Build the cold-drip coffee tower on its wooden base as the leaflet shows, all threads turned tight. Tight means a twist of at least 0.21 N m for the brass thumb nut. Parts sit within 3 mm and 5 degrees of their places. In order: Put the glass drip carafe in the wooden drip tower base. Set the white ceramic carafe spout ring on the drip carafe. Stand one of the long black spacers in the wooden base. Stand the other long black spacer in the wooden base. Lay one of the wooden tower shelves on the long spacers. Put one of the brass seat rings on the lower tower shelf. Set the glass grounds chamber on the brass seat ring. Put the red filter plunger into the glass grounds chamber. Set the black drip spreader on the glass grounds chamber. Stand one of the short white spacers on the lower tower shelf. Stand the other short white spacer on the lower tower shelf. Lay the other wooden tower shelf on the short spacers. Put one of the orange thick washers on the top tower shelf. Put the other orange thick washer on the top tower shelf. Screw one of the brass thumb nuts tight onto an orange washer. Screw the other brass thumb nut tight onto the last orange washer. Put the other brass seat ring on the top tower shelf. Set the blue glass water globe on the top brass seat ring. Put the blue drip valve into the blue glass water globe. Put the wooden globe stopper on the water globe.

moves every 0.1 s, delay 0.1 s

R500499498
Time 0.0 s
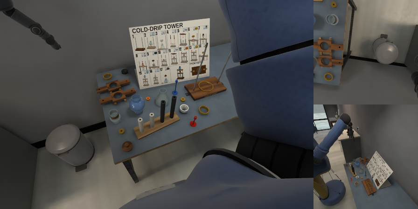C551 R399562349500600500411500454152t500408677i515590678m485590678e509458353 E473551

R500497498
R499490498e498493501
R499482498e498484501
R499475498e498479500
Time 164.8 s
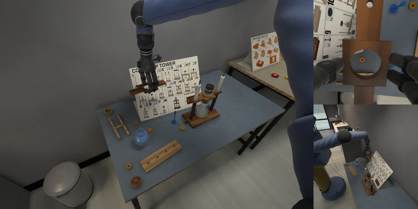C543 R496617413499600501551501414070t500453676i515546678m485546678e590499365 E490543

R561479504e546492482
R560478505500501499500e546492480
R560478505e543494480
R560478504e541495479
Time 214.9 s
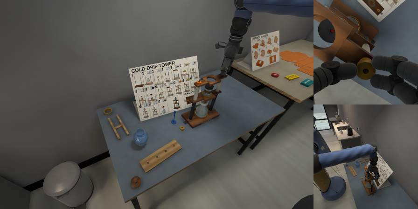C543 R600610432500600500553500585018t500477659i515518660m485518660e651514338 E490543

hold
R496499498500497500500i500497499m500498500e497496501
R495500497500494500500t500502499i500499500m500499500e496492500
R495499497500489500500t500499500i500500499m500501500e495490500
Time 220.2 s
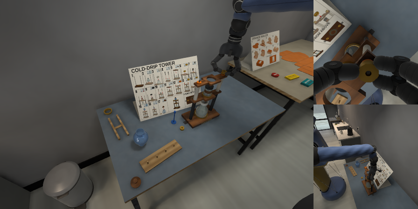C543 R599611432500600500582500442018t500480657i515520659m485521659e647503336 E490543

R498498498500545500500t500507497i500493497m500493497
R498498497500548499500t500507497i500494498m500493498e501508503
R498498497500549499500t500506497m500495498
R498498498501549499500i500495498m500497499
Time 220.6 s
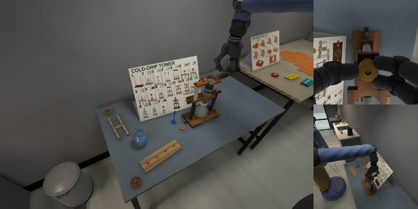C543 R599611432500600500525500403017t500479658i515520659m485519659e648505337 E490543

R498498497501549499500t500505498m500498499e503511503
R498498497500549500500i500496498
R498499497500549500500t500505498m500499500e501509503
R498499497500549499500t500505498i500497498
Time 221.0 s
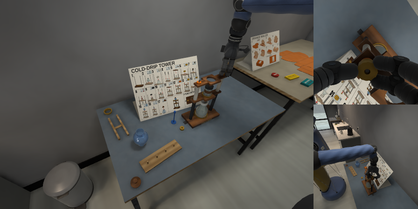C543 R599612432500600500453500412018t500478658i515519659m485518659e649509337 E490543

R498498497500548499500
R497499497500547500500t500505498i500498499m500501500e502509503
R497499496501547500500
R497499496501547499500
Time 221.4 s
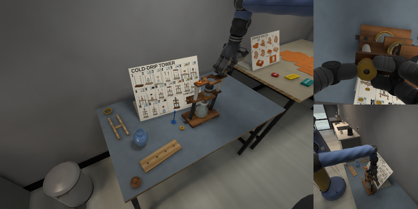C543 R599612432500600500406500465019t500477658i515519659m485519659e651513337 E490543

R497499497500547499500e500508503
R497499498500547500500t500507497m500499500
R496499497500547500500e498503503
R496499497500547499500e498501502
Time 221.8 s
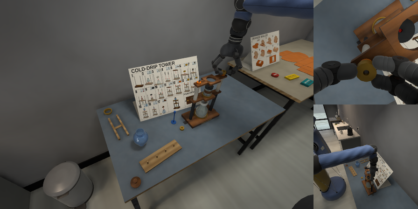C543 R600612431500600500406500534018t500478658i515518659m485519659e652515337 E490543

R496498498500547499500e498503503
R496498498500547500500e499503502
R496498499501547500500t500505498e498500502
R496498499501547499500e497500503
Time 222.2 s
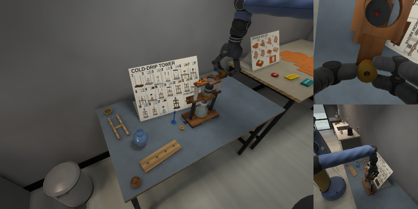C543 R599612431500600500452500588018t500479658i515518659m485520659e652514337 E490543

R496498499500547499500e498503503
R496499499500547500500t500506497i500498499m500497499e498503503
R497499499500547500500i500498500e498502503
R497498499500543499500t500505498
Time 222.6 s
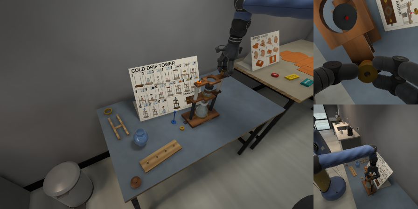C543 R599612431500600500521500598018t500479658i515518659m485521660e652514337 E490543

R497498499500527499500m500496499e498502503
hold
hold
Rt500504498
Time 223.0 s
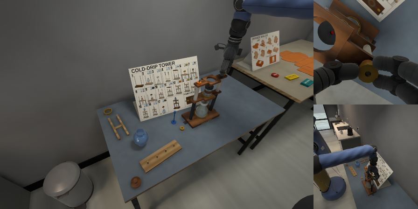C543 R599612431500600500551500586017t500480658i515519659m485521660e651515338 E490543

R499498499500500500500m500496499
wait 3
R498498499500498500500t500503498
R497499499500494500500t500501500i500499500m500498500e497496501
R498499499500489500500t500499500i500501500m500501500e495489500
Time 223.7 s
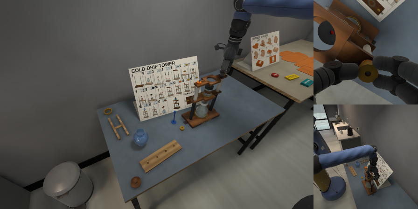C543 R599612431500600500549500587018t500480658i515519659m485521660e651514338 E490543

R498498499500482500500t500498500i500502500m500502500
R498498499500470500500t500497500i500503500m500504500e496494501
R499499499500458500500t500497500i500504500
R500499499500453500500i500503500e496494501
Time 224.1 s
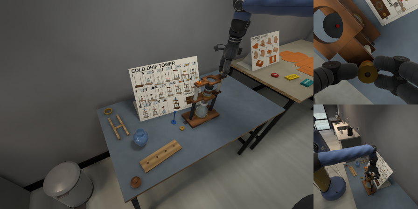C543 R599612431500600500516500599023t500477658i515521659m485524660e650510337 E490543

R501498498500453501500
R500497498500453501500m500499500e496494501
R500499499500453500500t500500499
R500498500500453500500e493493503
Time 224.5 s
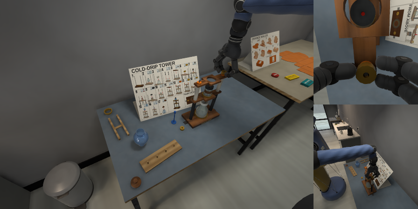C543 R599612431500600500447500585026t500475658i515523659m485525660e649506336 E490543

R500498499500455500500
R499498500500456500500
R499498500500456500500
R499498500500454500500t500501500
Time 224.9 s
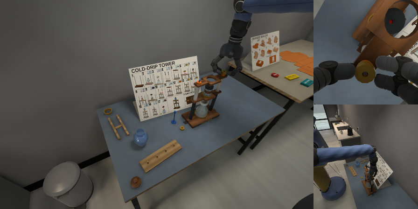C543 R599612432500600500405500532027t500474658i515523659m485524660e647503336 E490543

R499498499500452500500
R498498499500451500500
R498498499500451500500e492491502
R498498499500451500500
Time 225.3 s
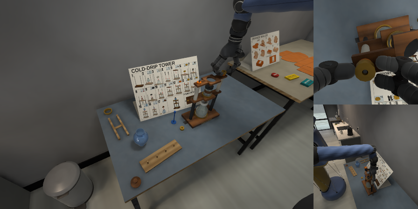C543 R599612432500600500408500461027t500474658i515523659m485524660e645500336 E490543

R498497500500451500500e492490502
R498498499500451500500t500502500
R498498499500451500500e492490501
R499499498500451500500t500501500
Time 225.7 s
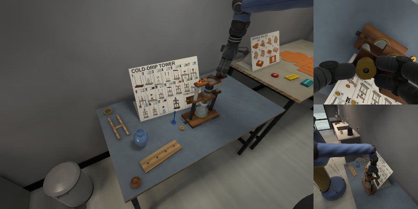C543 R599612432500600500459500409026t500475658i515523659m485524660e642495336 E490543

R499498498500452500500t500499500
R498498499500453501500e497499502
R499498499500453501500e500503502
R499498499500453500500e500504502
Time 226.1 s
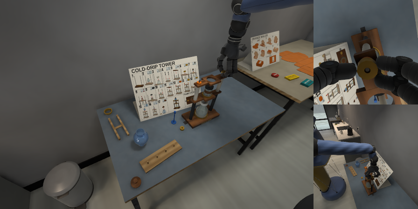C543 R599612432500600500530500405027t500475658i515524660m485524660e641492336 E490543

R499498498501453500500e499503502
R498498498500453500500e499503502
R498498498500453500500e499503503
R498498498500454500500e500503503
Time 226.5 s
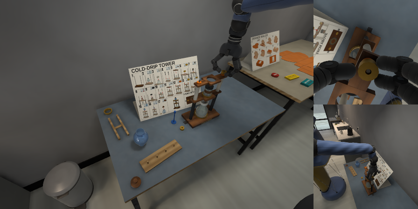C543 R598612432500600500585500448027t500474658i515525660m485524660e641492335 E490543

R499498498500454500500e500503503
R499498498500453500500e499503503
R499499498500453500500e499504503
R499498498500456500500
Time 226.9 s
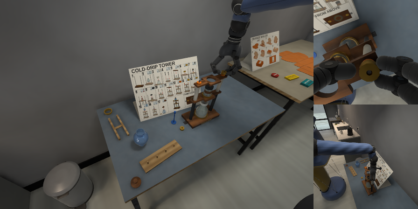C543 R598612432500600500599500516027t500474658i515524660m485524660e641492335 E490543

R499498498500473500500e499503503
R499498499500491500500
hold
R499498499
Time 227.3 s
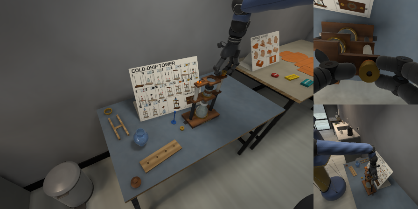C543 R599612432500600500588500548027t500474658i515524660m485524660e641492335 E490543

Rt500504501i500497501
R499498499500503500500t500505501i500496501
R499498499500507500500t500501500i500499500e505513504
R499498499500511500500t500502498i500499499m500496499e508518504
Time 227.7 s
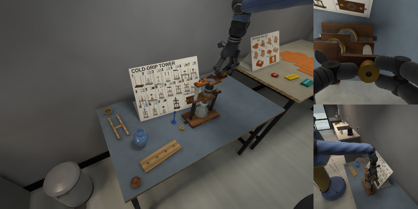C543 R599612432500600500590500543022t500478659i515521660m485525660e642494335 E490543

R499499499500517500500t500506496i500495497m500492497
R499499499500530500500t500511493i500491495m500488495
R498498499500542500500t500509495m500491496
R498497499500547500500t500509496i500492497m500490496
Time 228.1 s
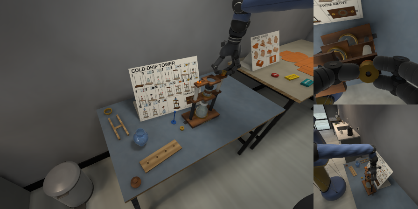C543 R598612432500600500600500501017t500481656i515519658m485521659e645499336 E490543

R499497498500549499500t500508497i500493498
R498497498500548499500t500507497m500492497e502511504
R498497498500546500500t500506497i500495498
R498498497501544500500t500504498i500496498m500494498e500504502
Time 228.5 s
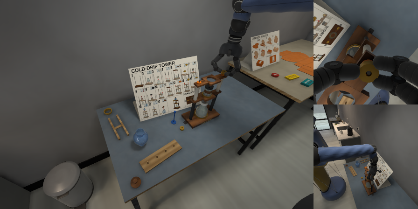C543 R599612432500600500576500435016t500481657i515519659m485521659e647504336 E490543

R498498497500545499500m500495498
R497497497500548499500t500503499i500497499m500496499
R497498498500549499500m500497499e503511503
R498498497501549499500i500498499m500498499
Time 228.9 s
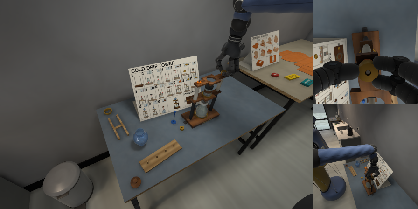C543 R599612432500600500515500401017t500480657i515519659m485520659e648506337 E490543

R497498497500549499500t500503499e502509503
R497498497500549500500
R497499498500549499500
R497499497500548499500m500499500e500509504
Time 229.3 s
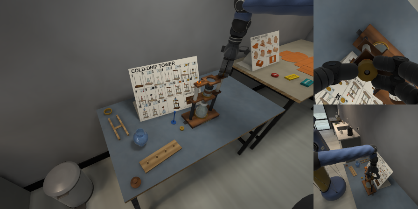C543 R599612432500600500443500418018t500478658i515519659m485519659e650510337 E490543

R496499498500547499500
R496499498500547499500
R497499498500547500500t500505498m500498499e501509503
R497499498500547500500i500499500
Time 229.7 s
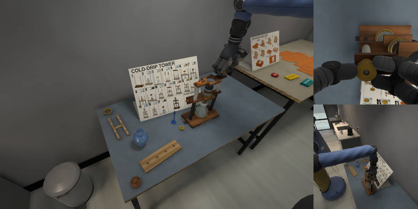C543 R600612432500600500403500475018t500478658i515519659m485519659e651513337 E490543

R496499497500546499500t500506498
R496499498500546499500e499506503
R496499498500547499500e499502501
R496499498500547499500e498501502
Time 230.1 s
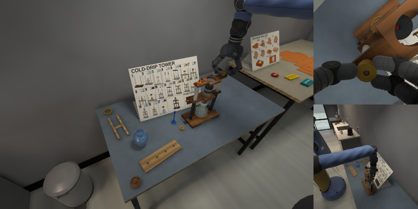C543 R599612431500600500410500544018t500478658i515519659m485518659e651515338 E490543

R496499498500547500500e499503502
R496499498501547500500e500504502
R496499498501547499500e499502502
R496499499500546499500e497501503
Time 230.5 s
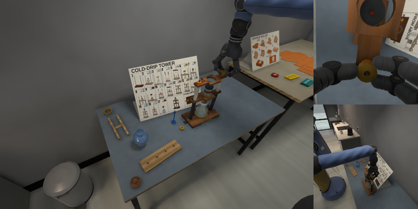C543 R599612431500600500462500592018t500479658i515519659m485519659e652515337 E490543

R495499499500546500500e497502504
R496499499500547500500e498502503
R496499499500547499500e498502503
R496499500500542499500e498503503
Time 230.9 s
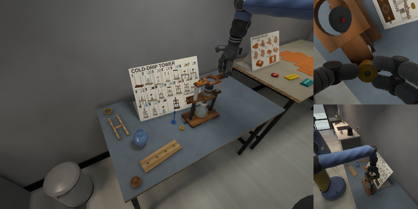C543 R599612431500600500531500595017t500479658i515519659m485520659e652515338 E490543

R496499500500525500500e498502503
hold
hold
R499498499500500500500
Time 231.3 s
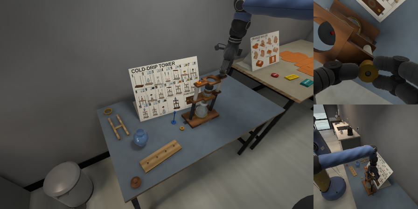C543 R599612431499600500552501586017t500480658i515519659m485520659e652515338 E490543

hold
hold
hold
hold
R499498499500500500500
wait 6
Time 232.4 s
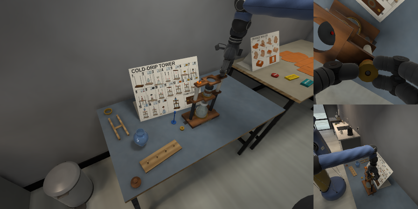C543 R599612431499600500552501585018t500480658i515519660m485520659e652515337 E490543

hold
R498499499500497500500t500503498m500498499
R497499499500494499500t500501500i500499500m500499500e495494502
R497499499501489499500t500499500i500501500m500501500e493487501
R497498499500482500500t500498500i500502500m500502500
